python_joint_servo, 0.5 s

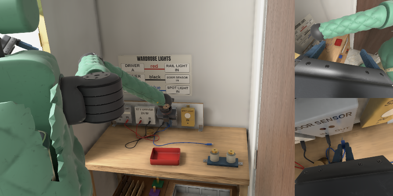R joints 89 -8 127 77 -68 -38 -65, 893 -585 63, 40 -17 -90, -39 -92 0, 11. L joints 138 56 -115 145 -44 21 -42, 445 16 644, 4 -87 -49, -94 13 -32, 110. Torso joints 918. Base. Camera -747 -283 893, 93 -10 -36, -14 -99 -7
right.servo_j([1.545, -0.142, 2.221, 1.347, -1.187, -0.660, -1.137])
right.gripper.move(0.011)
left.servo_j([2.410, 0.984, -2.011, 2.522, -0.775, 0.362, -0.732])
left.gripper.move(0.110)
torso.move(0.918)
base.move(0.000, 0.000, 0.000)

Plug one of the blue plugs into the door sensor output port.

right.servo_j([1.543, -0.141, 2.220, 1.346, -1.184, -0.659, -1.138])
right.gripper.move(0.000)
left.servo_j([2.410, 0.987, -2.011, 2.523, -0.775, 0.363, -0.733])
